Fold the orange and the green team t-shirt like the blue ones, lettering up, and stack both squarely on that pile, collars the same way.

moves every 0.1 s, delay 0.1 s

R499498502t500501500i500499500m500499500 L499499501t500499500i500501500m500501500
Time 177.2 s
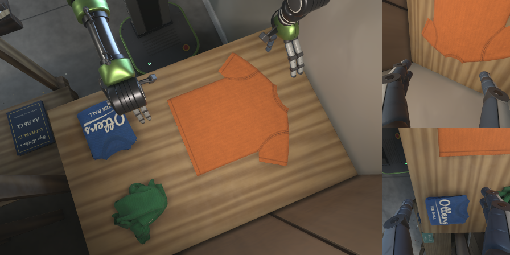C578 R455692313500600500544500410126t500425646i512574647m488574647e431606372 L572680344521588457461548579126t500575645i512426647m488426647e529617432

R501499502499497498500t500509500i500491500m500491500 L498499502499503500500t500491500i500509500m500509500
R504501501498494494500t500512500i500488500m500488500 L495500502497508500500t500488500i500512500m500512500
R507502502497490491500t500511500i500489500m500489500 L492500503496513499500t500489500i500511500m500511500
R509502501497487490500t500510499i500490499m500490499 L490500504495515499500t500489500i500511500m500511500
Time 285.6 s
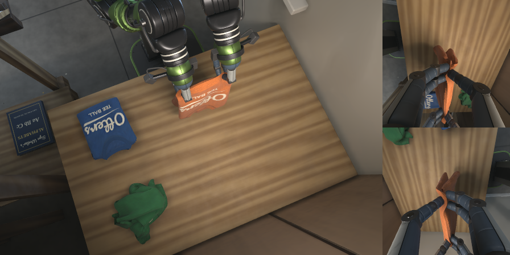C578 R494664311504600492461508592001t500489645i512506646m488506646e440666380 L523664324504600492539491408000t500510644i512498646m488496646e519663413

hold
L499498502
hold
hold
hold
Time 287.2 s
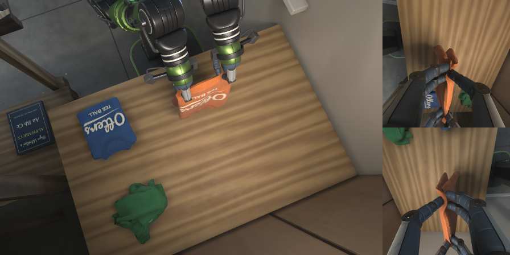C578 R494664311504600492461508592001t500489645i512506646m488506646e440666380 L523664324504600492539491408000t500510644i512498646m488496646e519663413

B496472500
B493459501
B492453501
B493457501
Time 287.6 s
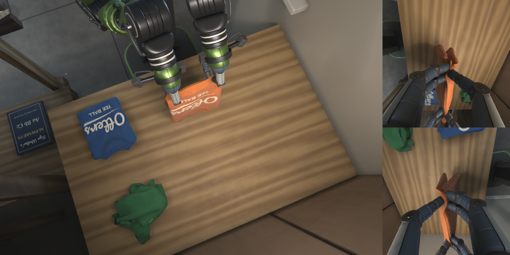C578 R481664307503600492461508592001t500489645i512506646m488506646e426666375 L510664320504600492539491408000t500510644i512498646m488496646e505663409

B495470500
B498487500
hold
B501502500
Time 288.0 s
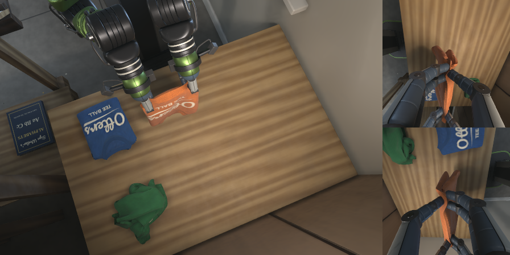C578 R471664304504600493461508592001t500489645i512506646m488506646e418665373 L500664317504600492539491408000t500510644i512498646m488496646e498663406

B500500500
B499497500
B499495500
B499493500
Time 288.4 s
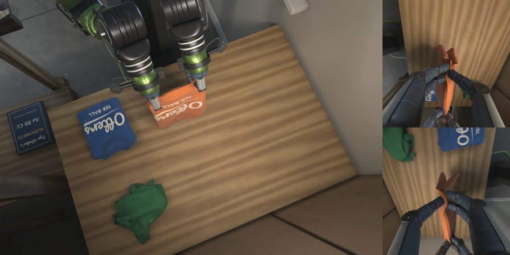C578 R472664305503600492461508592001t500489645i512506646m488506646e418666373 L501664318504600492539491408000t500510644i512498646m488496646e497663406

B499492500
B499492500
B499493500
B499493500
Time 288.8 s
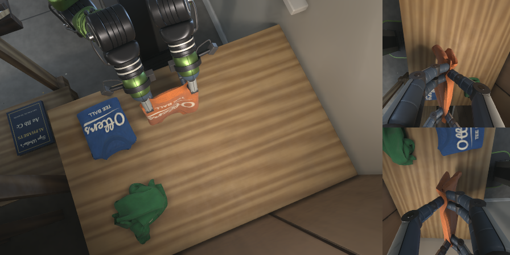C578 R469664303504600492461508592001t500489645i512506646m488506646e415666372 L498664316504600492539491408000t500510644i512498646m488496646e494663405

B499492501
B498490500
B498489500
B498489500
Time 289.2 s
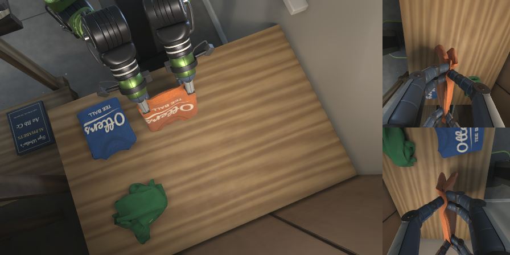C578 R465664302504600492461508592001t500489645i512506646m488506646e411666371 L494664316504600492539491408000t500510644i512498646m488496646e490663404

B499489501
B498489500
B498489500
B498489500
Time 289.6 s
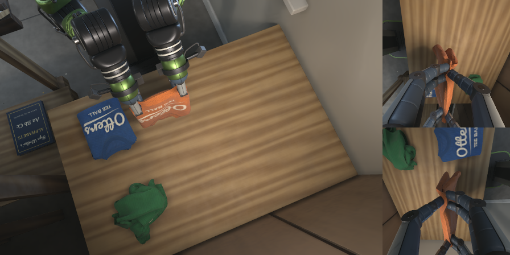C578 R461664301504600492461508592001t500489645i512506646m488506646e407666369 L490664314504600492539491408000t500510644i512498646m488496646e486663403

B498489500
B498489500
B498489500
B499489500
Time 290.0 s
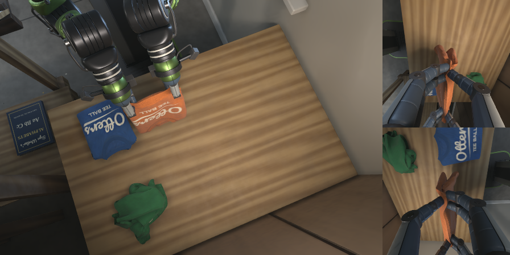C578 R456664300504600492461508592001t500489645i512506646m488506646e402666368 L486664313504600492539491408000t500510644i512498646m488496646e481663402

B499489500
B499490500
B498491501
B498491500
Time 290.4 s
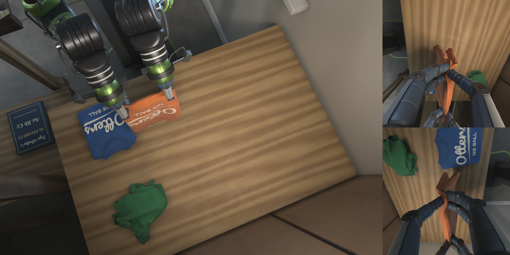C578 R453664298504600492461508592001t500489645i512506646m488506646e398666367 L482664311504600492539492408000t500510644i512498646m488496646e478663400

B498492500
B499493500
B499494500
B499494500
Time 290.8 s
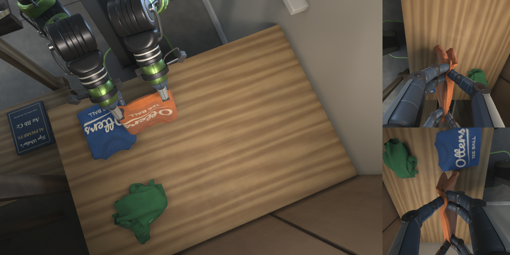C578 R450664298504600492461508592001t500489645i512506646m488506646e395666366 L479664311504600492539491408000t500510644i512498646m488496646e475663399

B499494500
B500495500
hold
B500498500
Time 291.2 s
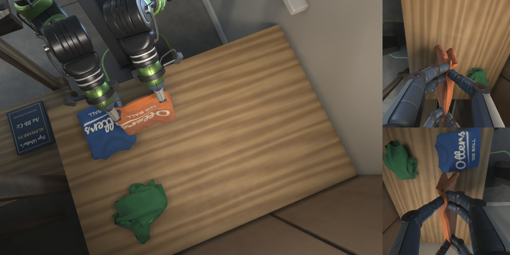C578 R448664297504600492461508592001t500489645i512506646m488506646e393666365 L477664310504600492539491408000t500510644i512498646m488496646e473663399

hold
hold
hold
hold
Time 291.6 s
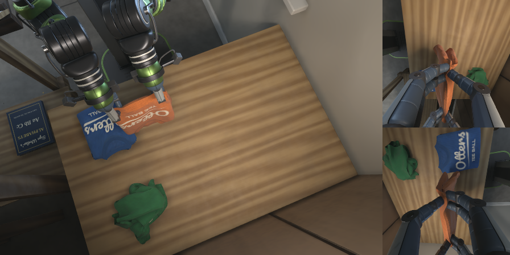C578 R448664297504600492461508592001t500489645i512506646m488506646e393666365 L477664310504600492539491408000t500510644i512498646m488496646e472663399

hold
hold
hold
hold
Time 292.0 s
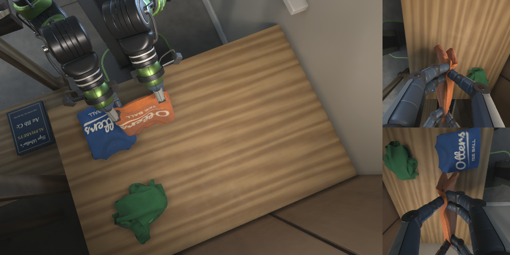C578 R448664297504600492461508592001t500489645i512506646m488506646e393666365 L477664310504600492539491408000t500510644i512498646m488496646e472663399

hold
hold
hold
hold
hold
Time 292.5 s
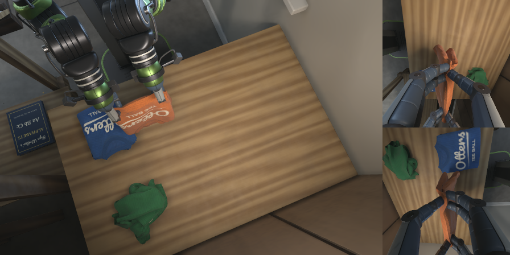C578 R448664297504600492461508592001t500489645i512506646m488506646e393666365 L477664310504600492539491408000t500510644i512498646m488496646e472663399

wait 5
B500499500
B496492500
B491478500
B484463500
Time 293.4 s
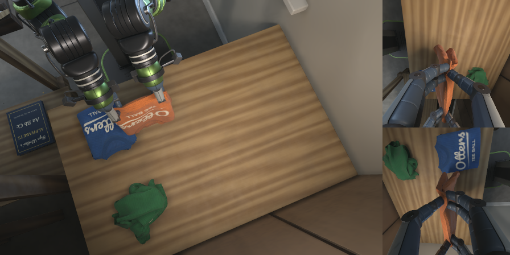C578 R447664297503600492461508592001t500489645i512506646m488506646e389666365 L476664310503600492539492408000t500510644i512498646m488496646e469663398

B480452500
B478449500
B480453500
B484463501
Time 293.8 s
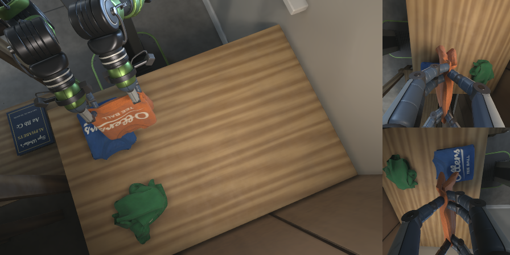C578 R424664296504600492461509592001t500489645i512506646m488506646e368666364 L453664309504600492539491408000t500510644i512498646m488496646e447663397

B490478501
hold
hold
hold
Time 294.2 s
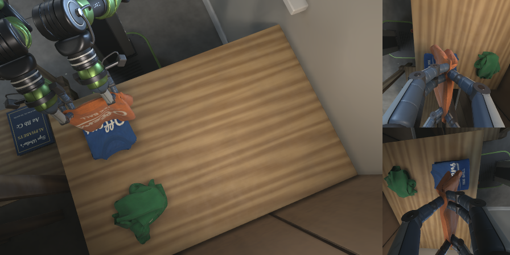C578 R416664295504600492460509591001t500489645i512506646m488506646e362665363 L445664309504600492539491409000t500510644i512498646m488496646e442663397

hold
hold
hold
hold
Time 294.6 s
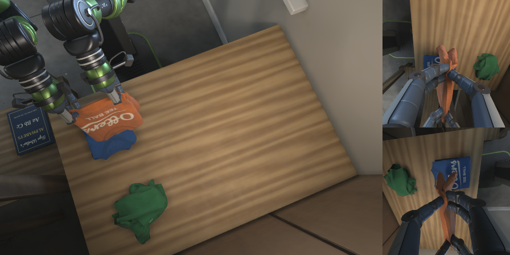C578 R417664295504600492460508591001t500489645i512506646m488506646e362666364 L446664309504600492539491408000t500510644i512498646m488496646e442663397

hold
hold
hold
hold
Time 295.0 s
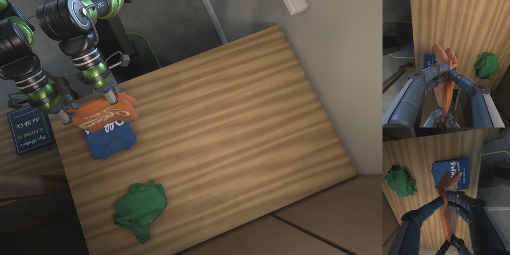C578 R417664295504600492460508591001t500489645i512506646m488506646e362665363 L446664308504600492539491408000t500510644i512498646m488496646e441663397

hold
hold
hold
hold
